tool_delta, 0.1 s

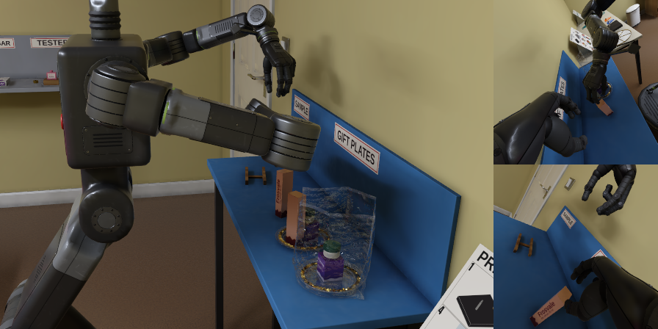R 101 464 1384, 20 94 27, 47 -34 82, 38, tips 15 20 124, 24 74 125, 7 73 125, -10 40 66, -21 39 59. L 88 306 1525, 0 100 0, -54 0 84, 41, tips 15 -19 124, 24 -75 126, 6 -75 125, -10 -41 66, -22 -39 59. Base. Camera 648, 0 33 94, 100 -1 0

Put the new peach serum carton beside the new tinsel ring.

R500504500511507474501t500499500i500500500m500501500r500500499l500500500 L500501500500500500501t500500500i500500500m500500500r500500500l500500500 B500500500
